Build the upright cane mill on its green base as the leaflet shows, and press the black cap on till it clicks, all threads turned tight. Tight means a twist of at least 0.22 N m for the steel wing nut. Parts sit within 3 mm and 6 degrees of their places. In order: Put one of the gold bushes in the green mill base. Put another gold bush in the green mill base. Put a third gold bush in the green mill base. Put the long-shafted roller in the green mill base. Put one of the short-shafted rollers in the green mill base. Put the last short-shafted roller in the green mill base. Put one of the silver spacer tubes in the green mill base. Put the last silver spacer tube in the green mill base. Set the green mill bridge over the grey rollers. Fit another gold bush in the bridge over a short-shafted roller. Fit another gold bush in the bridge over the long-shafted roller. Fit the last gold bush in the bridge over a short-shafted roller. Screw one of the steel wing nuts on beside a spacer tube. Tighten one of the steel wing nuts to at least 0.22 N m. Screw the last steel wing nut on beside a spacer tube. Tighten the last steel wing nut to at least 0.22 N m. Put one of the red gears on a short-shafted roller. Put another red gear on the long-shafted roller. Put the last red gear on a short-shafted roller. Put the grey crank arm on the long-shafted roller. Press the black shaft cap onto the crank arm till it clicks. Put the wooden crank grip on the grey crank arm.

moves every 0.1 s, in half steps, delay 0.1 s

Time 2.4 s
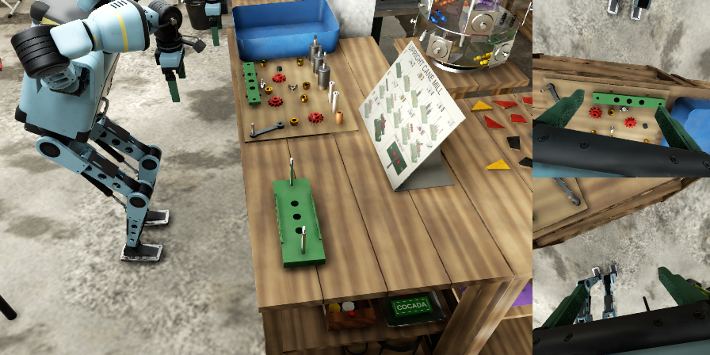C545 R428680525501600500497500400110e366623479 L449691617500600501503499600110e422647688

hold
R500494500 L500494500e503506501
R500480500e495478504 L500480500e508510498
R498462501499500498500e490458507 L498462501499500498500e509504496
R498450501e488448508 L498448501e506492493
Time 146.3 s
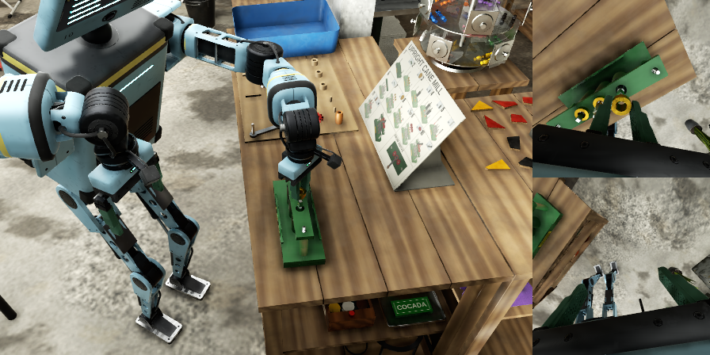C545 R430657390501600500452500412110e353595383 L509708442501600501434501425028e490658516

L503528501
L503530501
L500524500
L498526501
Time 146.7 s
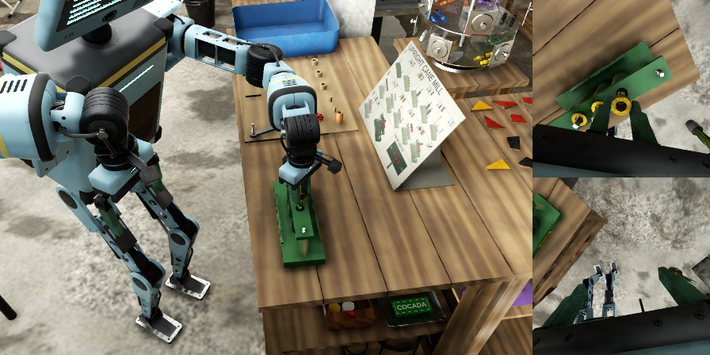C545 R430657390501600500452500412110e353595383 L509713442500600501434501425028e490661516

L500528500
L502526499
L500522500
L498520501
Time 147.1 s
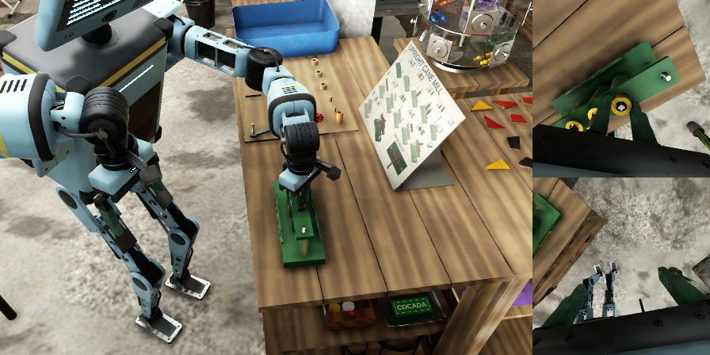C545 R430657390501600500452500412110e353595383 L509719442500600501434501425028e489663516

L500520500
L500514500
hold
hold
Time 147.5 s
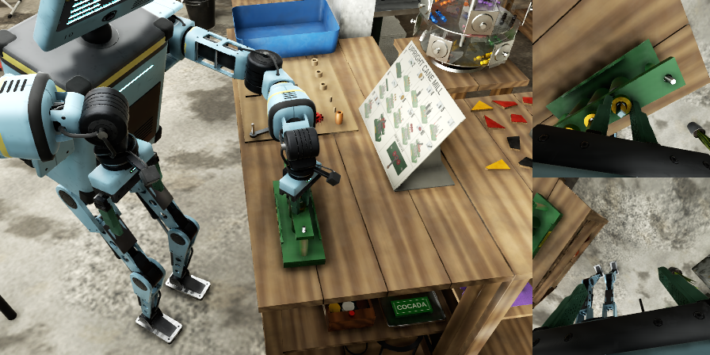C545 R430657390501600500452500412110e353595383 L509721441501600501434501425028e489665516

L500504500501500502512
hold
hold
hold
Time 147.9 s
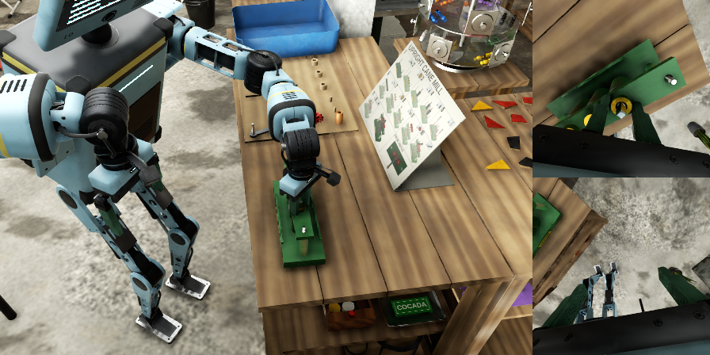C545 R430657390501600500452500412110e353595383 L509722442500600501434501425040e489665516

hold
hold
L500486500
L500460500
L500428509500496500500
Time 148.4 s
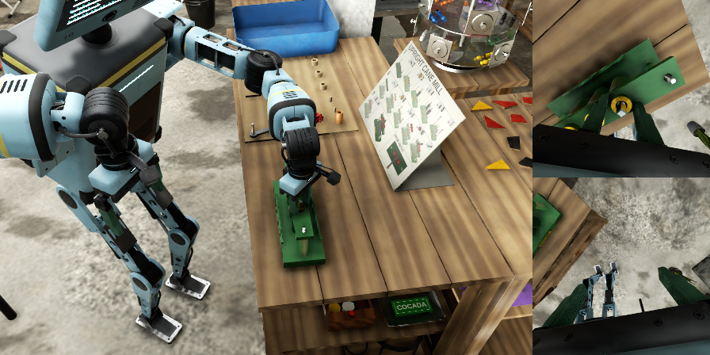C545 R430657390501600500452500412110e353595383 L509718442500600501434501425040e489663516

L500410524500490500500
L502420547500482500500
L501450574500472500500
L502480594500464500500
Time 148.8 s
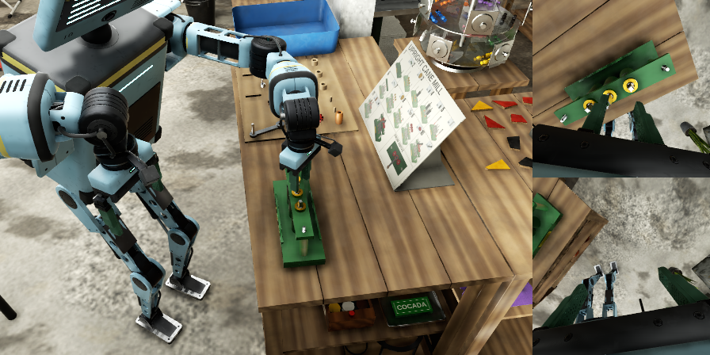C545 R430657390501600500452501412110e353595383 L509703451501600501444501417040e495656526

L501500601500462500500
L500512599501462502500
L499518598501462502500
L497518598501462502500
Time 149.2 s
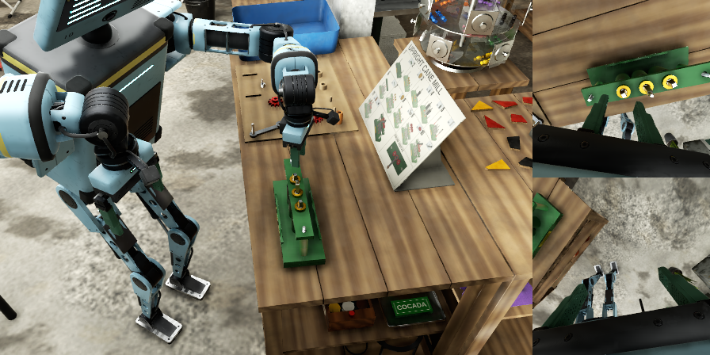C545 R430657390501600500452501412110e353596383 L509704472501600500470501405040e499659548

L497520598501462502500
L497522598501460502500
L495522597501462502500
L493522598500462500500
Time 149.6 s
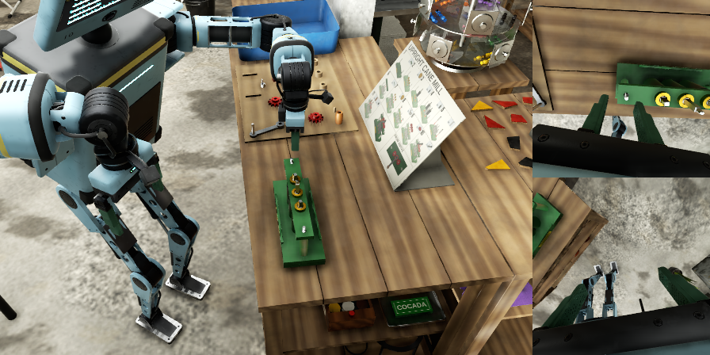C545 R430657390501600500452501412110e353596383 L509708493500600500498500400040e498662569

L493524598500462500500
L493524598501462502500
L492524596501462502500
L492524596500462500500e458490590
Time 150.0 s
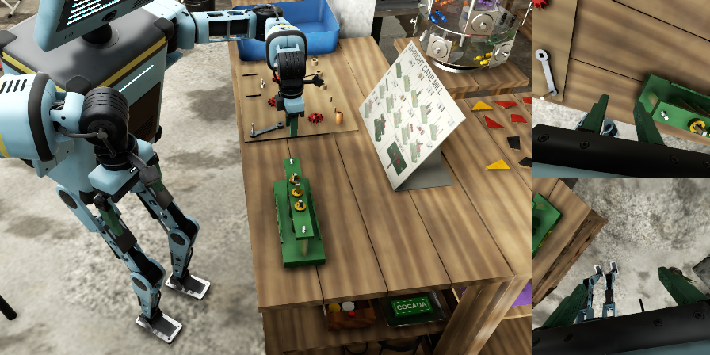C545 R430657390501600500452501412110e353596383 L507713514500600500526500403040e491664590

L492524596500462500500
L492522596500464500500
L490524597501464502500
L487524596501462502500
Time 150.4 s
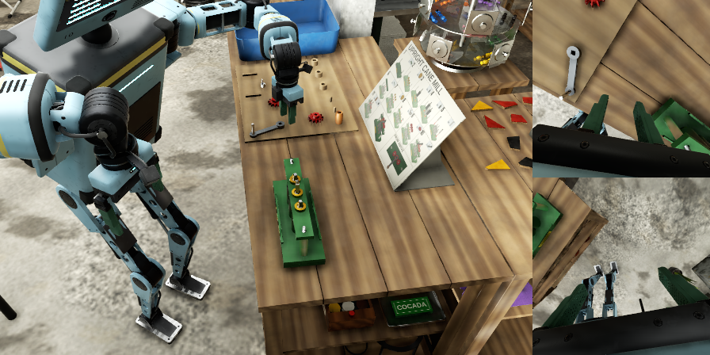C545 R430657390501600500452501412110e353596383 L505718535500600500552500415040e479661608

L485524595500462500500
L486524597500462500500
L486522597500462500500
L485522595500462500500
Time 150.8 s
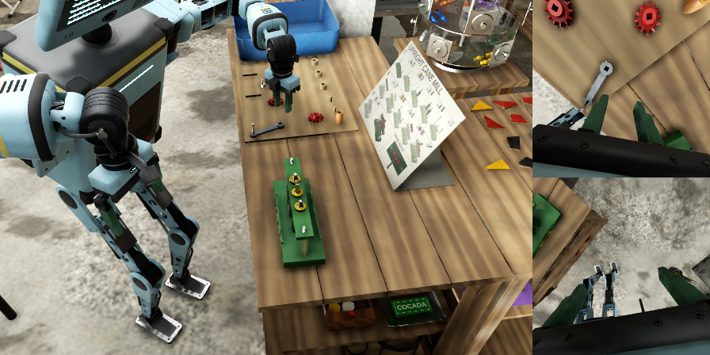C545 R430657390501600500452501412110e353596383 L502723556500600500574500433040e465655623

L483524596500462500500
L483524596500462500500
L483522596500462500500e433466531
L483522596500462500500e435472526
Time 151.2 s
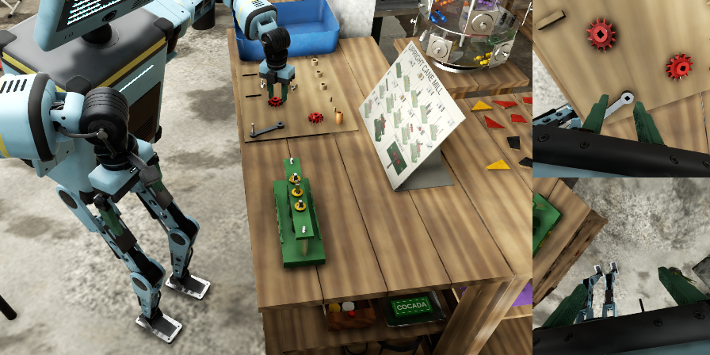C545 R430657390501600500452501412110e353595383 L498728576500600500590500456040e450647631

L480524595500462500500e436472523
L478524594500464500500
L478522594500464500500
L476524595500462500500
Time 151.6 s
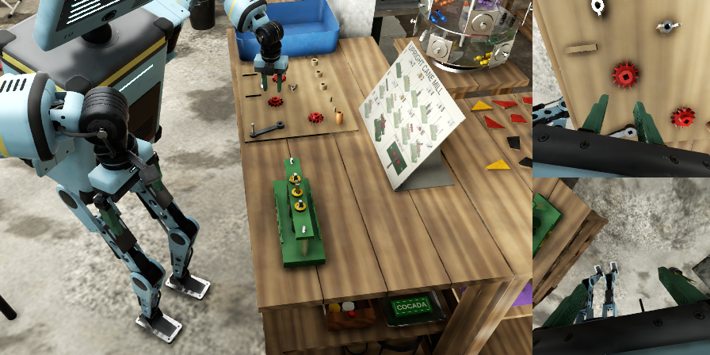C545 R430657390501600500452501412110e353595383 L493733597500600499599500483040e437641635

L476522595500462500500
L477522597500462500500e460488505
L478524594500462500500e465494505
L479522583500466500500
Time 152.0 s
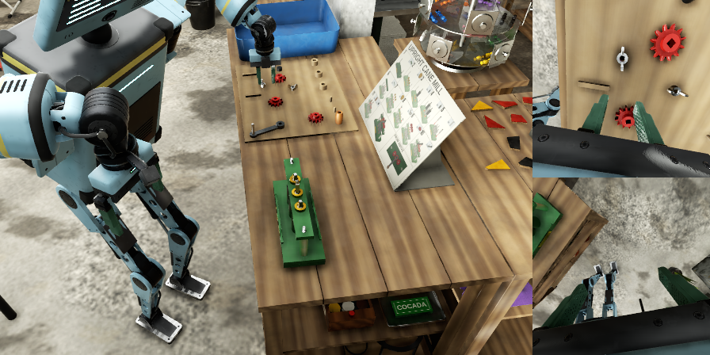C545 R430657390501600500452500412110e353596383 L488739617500600499599500512040e428638636

L483516568500474500500
L488510545500484500500
hold
hold
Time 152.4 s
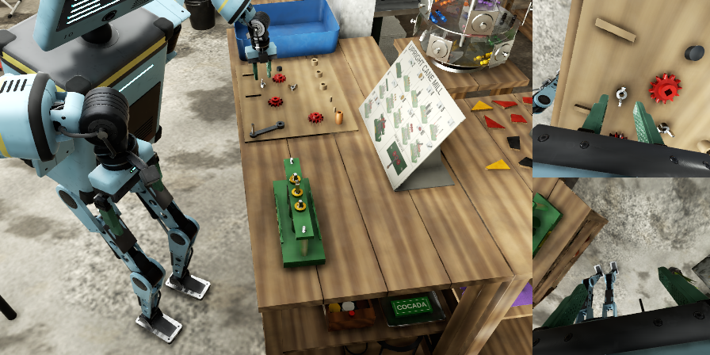C545 R430657390501600500452500412110e353595383 L485741627500600499597500525040e426637636

hold
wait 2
L502500499
hold
hold
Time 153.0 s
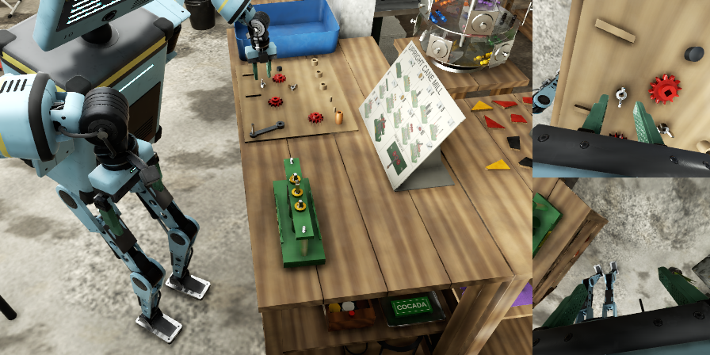C545 R430657390501600500452500412110e353595383 L486741627500600499597500524040e426637636

hold
L498522501501500502493
L499542503503500501500
L499546503
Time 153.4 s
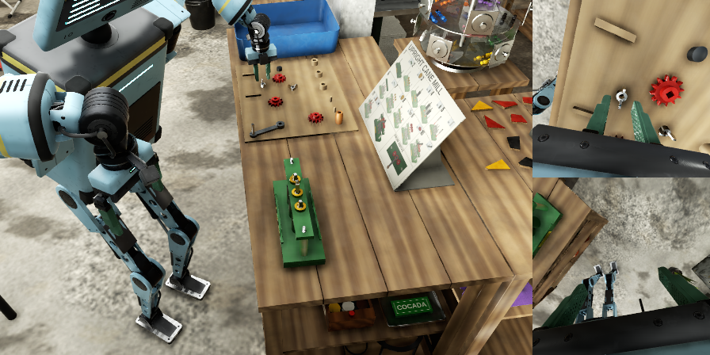C545 R430657390501600500452500412110e353595383 L486745627500600500597500524033e429638636

L498538501
L498522501
L500506500
hold
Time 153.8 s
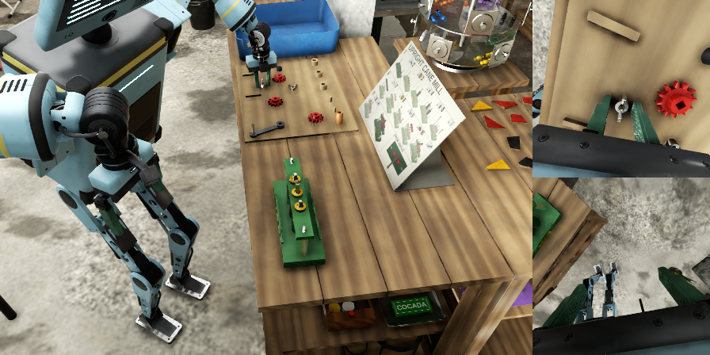C545 R430657390501600500452500412110e353595383 L485750627500600500597500525033e432640636

hold
L500500500500500500467
hold
hold
hold
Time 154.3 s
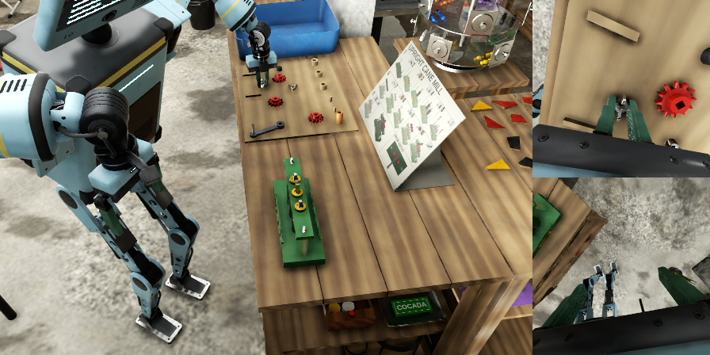C545 R430657390501600500452500412110e353595383 L485750627500600500597500525018e432640636

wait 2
L503474492500502500500e486498502
L506448480500504500500e477490502
L513446448500510500500e491492500
L523460417501516502500e514500498
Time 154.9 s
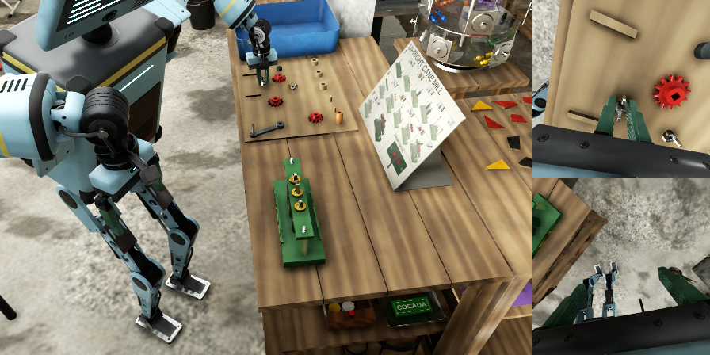C545 R430657390501600500452500412110e353595383 L486743624500600500597500522018e429638636

L529470401500520500500e531510495
L525474398498520501500e537514494
L524476396498520501500e543520493
L524474396500520500500e549524491
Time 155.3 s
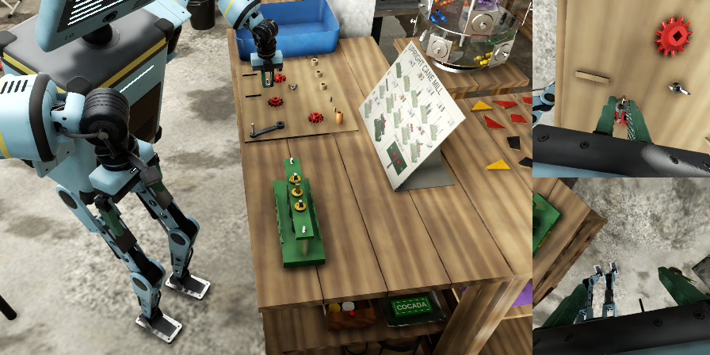C545 R430657390501600500452500412110e353595383 L492737603500600500600500508018e436641635

L522478395500520500500
L522478395500520500500
L521476398500520500500
L520476396500522500500
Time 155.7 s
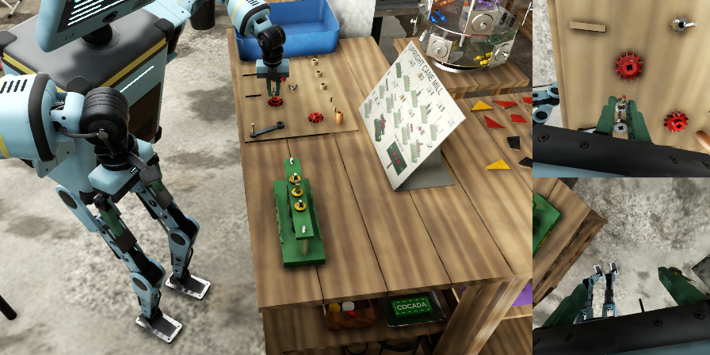C545 R430657390501600500452500412110e353596383 L497732581500600501600500493018e449647631

L520476396498520501500
L520478396498520501500
L517478395500520500500
L516476396500520500500
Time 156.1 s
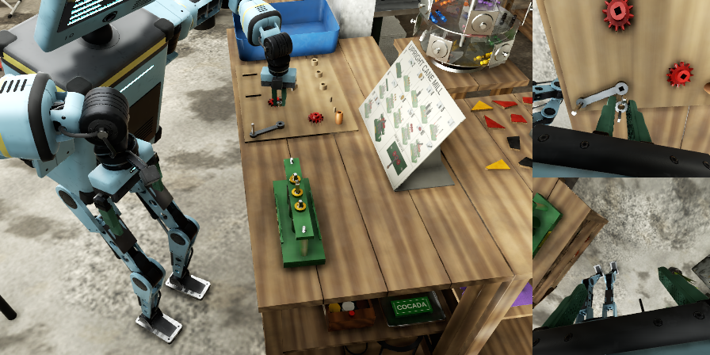C545 R430657390501600500452500412110e353596383 L501727559500600500597501477018e465656622

L513476395500520500500e576526432
L512476393500520500500e572524427
L510476394499520498500e567522420
L508480395498520501500e562520416
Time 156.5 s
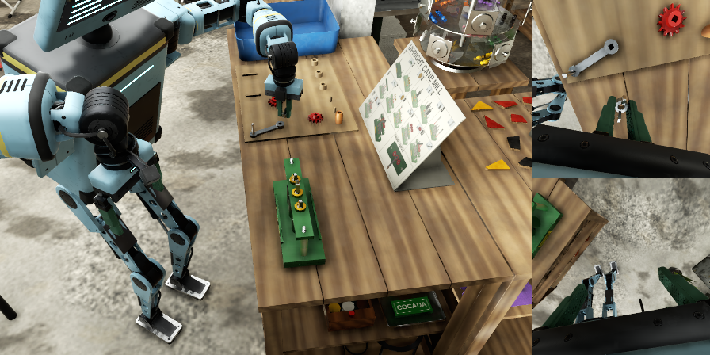C545 R430657390501600500452500412110e353595383 L504721536500600501593500463018e481662606

L509478396500520500500
L507476395500520500500
L506474394499520498500
L504478395499522498500
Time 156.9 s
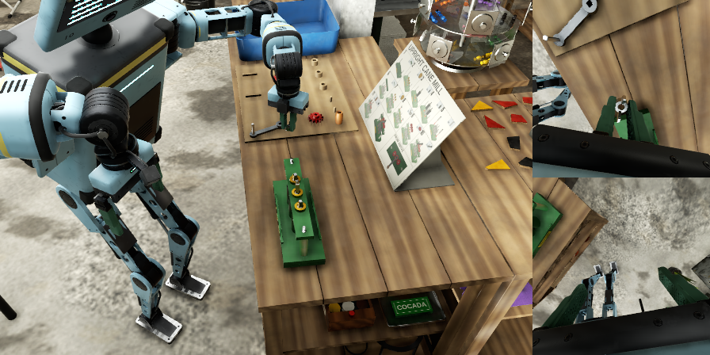C545 R430657390501600500452500412110e353596383 L506716513500600501586501450018e492664586

L503484393500522500500
L502488395500520500500
L500496414500516500500
L500502438497512499500e508496441
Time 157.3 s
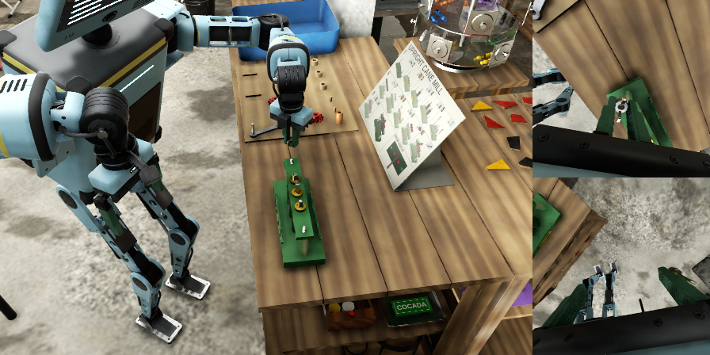C545 R430657390501600500452500412110e353596383 L506713491500600501578501437018e498665565

L501502469
L500500491
L500500500500500500500
hold
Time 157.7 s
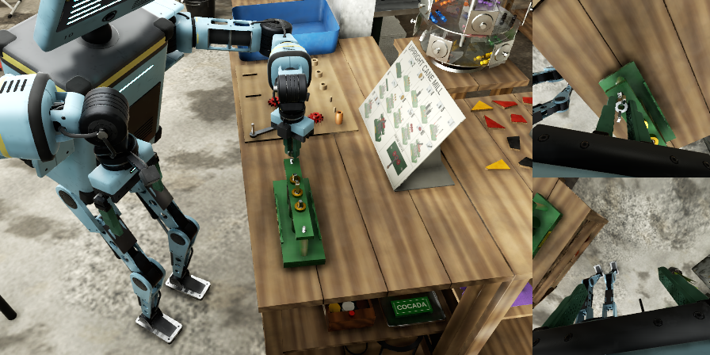C545 R430657390501600500452500412110e353595383 L506714485500600500575500434018e498665562

L500502500
L498514501
L498526501
L498526501
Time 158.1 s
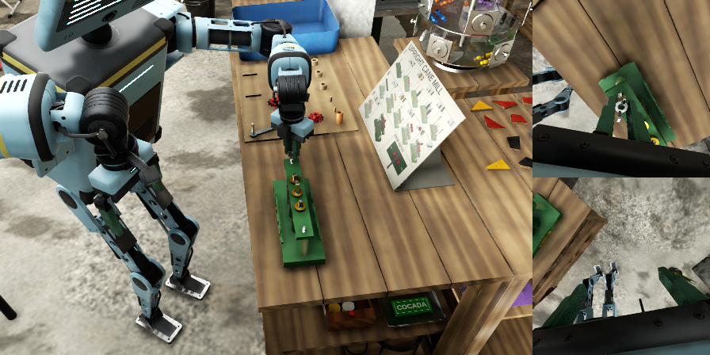C545 R430657390501600500452500412110e353596383 L506715485500600500575500434018e498666562

L500520500
L500518500
L500516500
hold
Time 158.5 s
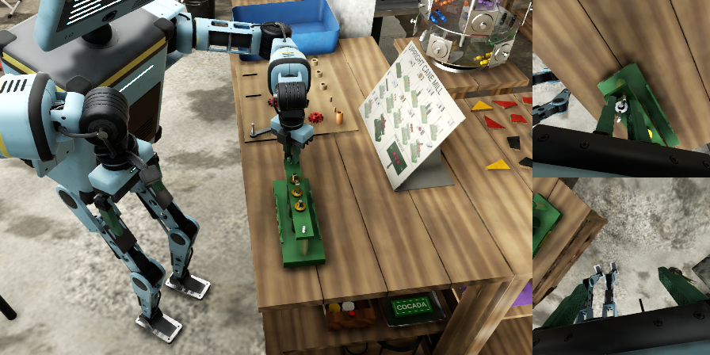C545 R430657390501600500452500412110e353595383 L506720485500600500575500434018e498668562

L500506500
hold
hold
L500506500501546502500
L500506500503592501500
